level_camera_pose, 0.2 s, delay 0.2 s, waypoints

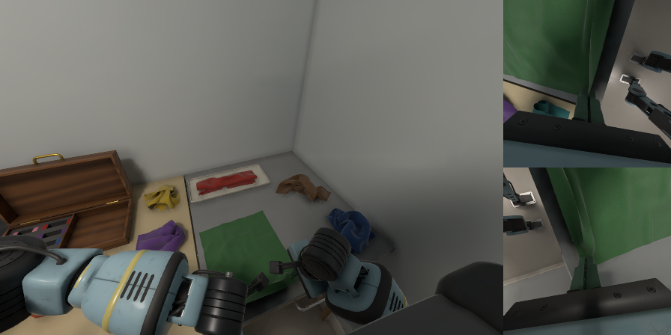R 124 547 230, -8 97 21, -34 -23 91, 2. L -64 547 147, -9 97 22, 33 24 -91, 2. Base. Head -17 37. Camera 1397, 0 60 80, 100 0 0
R531637307492597521466477591002 L484637287491597522533524409002 B500500500 E500500

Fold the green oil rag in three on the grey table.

R531636308492597522466477591003
